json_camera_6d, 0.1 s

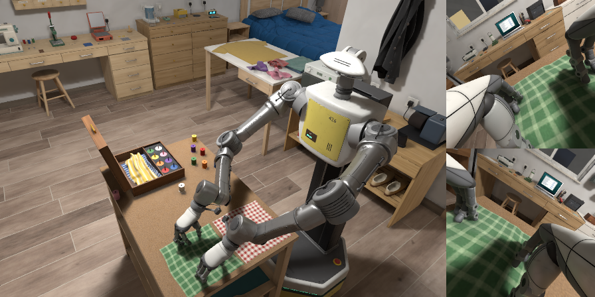R -144 387 1222, 0 87 50, -81 30 -51, 51, tips 9 -6 133, 23 49 133, 7 73 134, -11 59 131. L -52 461 1123, -12 77 63, 80 -30 52, 75, tips 10 4 133, 25 -101 138, 7 -74 134, -11 -88 131. Base. Camera 1054, 2 -81 -59
{"right": {"position": [-0.144, 0.387, 1.222], "rotation": [0.589, 0.401, -0.702, -0.808, 0.296, -0.509], "gripper": 0.051, "thumb": [0.009, -0.006, 0.133], "index": [0.023, 0.049, 0.133], "middle": [0.007, 0.073, 0.134], "ring": [-0.011, 0.059, 0.131]}, "left": {"position": [-0.052, 0.461, 1.123], "rotation": [-0.591, -0.567, 0.574, 0.798, -0.305, 0.520], "gripper": 0.075, "thumb": [0.010, 0.004, 0.133], "index": [0.025, -0.101, 0.138], "middle": [0.007, -0.074, 0.134], "ring": [-0.011, -0.088, 0.131]}, "base": [0.000, 0.000, 0.000]}

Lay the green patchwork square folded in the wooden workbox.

{"right": {"position": [-0.145, 0.391, 1.223], "rotation": [0.589, 0.399, -0.703, -0.808, 0.283, -0.516], "gripper": 0.036, "thumb": [0.009, 0.007, 0.135], "index": [0.024, 0.049, 0.133], "middle": [0.007, 0.073, 0.134], "ring": [-0.011, 0.060, 0.131]}, "left": {"position": [-0.054, 0.466, 1.125], "rotation": [-0.592, -0.568, 0.572, 0.795, -0.293, 0.532], "gripper": 0.059, "thumb": [0.010, -0.009, 0.134], "index": [0.025, -0.105, 0.137], "middle": [0.007, -0.073, 0.134], "ring": [-0.011, -0.087, 0.131]}, "base": [0.000, 0.000, 0.000]}
